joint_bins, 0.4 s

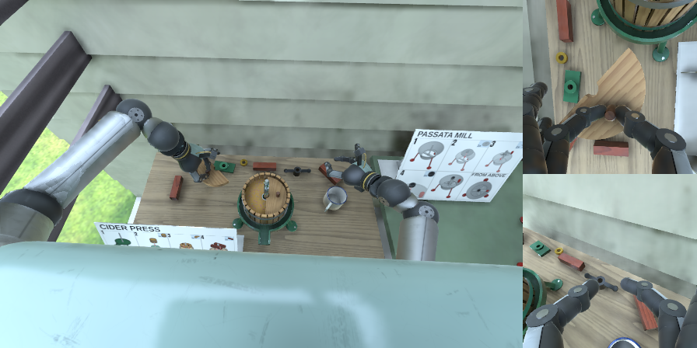R joints -10 6 23 105 -60 -28 103, 535 -233 233, 72 46 -53, 54 -84 1, 24, tips 0 -22 145, 23 102 130, 0 20 146, -23 102 129. L joints 31 44 -38 101 -84 -29 116, 483 215 221, 10 -25 -96, -99 9 -13, 7, tips 0 14 144, 23 -78 145, 0 -10 146, -23 -78 145. Torso joints 902. Base. Camera 119 4 890, 48 2 -88, 5 -100 0

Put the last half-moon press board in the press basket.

128 128 128 128 128 128 128 49 128 128 128 128 128 128 128 128 128 128 128 128 180 133 69 147 128 159 125 0 128 128 128 128 128 128 128 128 128 128 128 128 128 128 128 128
